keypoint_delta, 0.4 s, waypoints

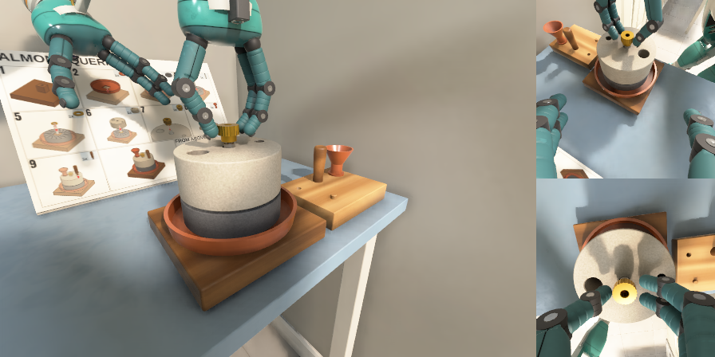R -49 43 292, 0 100 0, 82 0 58, 30, tips 0 -24 146, 12 23 146, -12 23 147. L -208 11 356, 62 74 -26, -39 1 -92, 126, tips 0 76 146, 12 -74 147, -12 -75 146. Base. Head 8 22. Camera 1005, 0 37 93, 100 0 0

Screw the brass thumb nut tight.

R501501500537499474462499525t500500500i500500500m500500500 L500500500502500504498501496t500500500i500500500m500500500 B500500500
